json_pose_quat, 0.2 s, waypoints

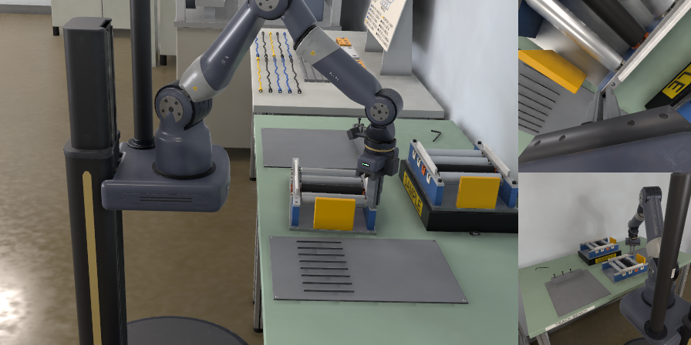R 506 -214 74, 0 0 -100, 62 78 0, 9. Base. Camera 184 -1636 756, 4 92 -40, 100 -3 4
{"arm": {"position": [0.506, -0.214, 0.074], "rotation": [0.001, -0.331, -0.944, 0.000], "gripper": 0.009}, "base": [0.000, 0.000, 0.000]}

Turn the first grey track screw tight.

{"arm": {"rotation": [0.001, -0.364, -0.931, 0.000], "gripper": 0.000}}
